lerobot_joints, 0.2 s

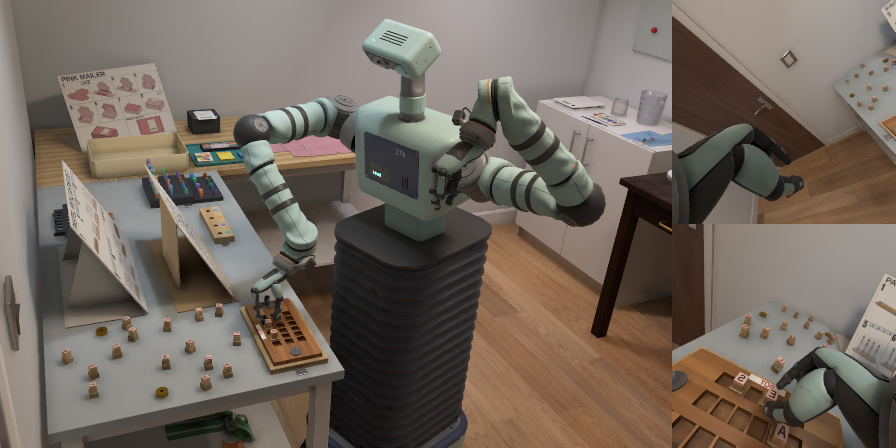R joints 103 22 -120 102 -163 73 -36, 492 6 51, 17 34 -93, 90 -43 0, 11, tips 13 22 104, 13 54 106, 5 37 56. L joints 45 94 12 108 -132 127 165, 400 402 472, 0 0 -100, -100 0 0, 10, tips 13 -23 105, 13 -56 106, 6 -36 62. Torso joints 250. Base. Camera 1321 1081 970, -62 -65 -44, -74 67 5
{"right_j1.pos": 102.6, "right_j2.pos": 22.2, "right_j3.pos": -120.1, "right_j4.pos": 101.8, "right_j5.pos": -162.6, "right_j6.pos": 72.7, "right_j7.pos": -36.0, "right_grip.pos": 14, "right_thumb_x.pos": 13.2, "right_thumb_y.pos": 21.6, "right_thumb_z.pos": 104.5, "right_index_x.pos": 13.1, "right_index_y.pos": 54.4, "right_index_z.pos": 105.5, "right_middle_x.pos": 5.5, "right_middle_y.pos": 36.8, "right_middle_z.pos": 55.8, "left_j1.pos": 45.5, "left_j2.pos": 94.3, "left_j3.pos": 12.0, "left_j4.pos": 107.6, "left_j5.pos": -132.1, "left_j6.pos": 127.2, "left_j7.pos": 165.1, "left_grip.pos": 13, "left_thumb_x.pos": 13.1, "left_thumb_y.pos": -23.3, "left_thumb_z.pos": 104.7, "left_index_x.pos": 13.1, "left_index_y.pos": -55.6, "left_index_z.pos": 105.8, "left_middle_x.pos": 5.6, "left_middle_y.pos": -36.4, "left_middle_z.pos": 61.9, "t1.pos": 250.2, "forward.pos": 0.0, "left.pos": 0.0, "turn_left.pos": 0.0}

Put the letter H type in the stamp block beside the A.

{"right_j1.pos": 107.4, "right_j2.pos": 26.0, "right_j3.pos": -118.2, "right_j4.pos": 105.1, "right_j5.pos": -158.0, "right_j6.pos": 71.9, "right_j7.pos": -39.1, "right_grip.pos": 14, "right_thumb_x.pos": 13.3, "right_thumb_y.pos": 22.8, "right_thumb_z.pos": 104.4, "right_index_x.pos": 13.1, "right_index_y.pos": 54.5, "right_index_z.pos": 105.5, "right_middle_x.pos": 5.5, "right_middle_y.pos": 37.8, "right_middle_z.pos": 58.8, "left_j1.pos": 45.5, "left_j2.pos": 94.3, "left_j3.pos": 12.0, "left_j4.pos": 107.6, "left_j5.pos": -132.1, "left_j6.pos": 127.2, "left_j7.pos": 165.1, "left_grip.pos": 13, "left_thumb_x.pos": 13.2, "left_thumb_y.pos": -23.0, "left_thumb_z.pos": 104.7, "left_index_x.pos": 13.1, "left_index_y.pos": -55.3, "left_index_z.pos": 105.8, "left_middle_x.pos": 5.6, "left_middle_y.pos": -36.4, "left_middle_z.pos": 62.1, "t1.pos": 250.3, "forward.pos": 0.0, "left.pos": 0.0, "turn_left.pos": 0.0}
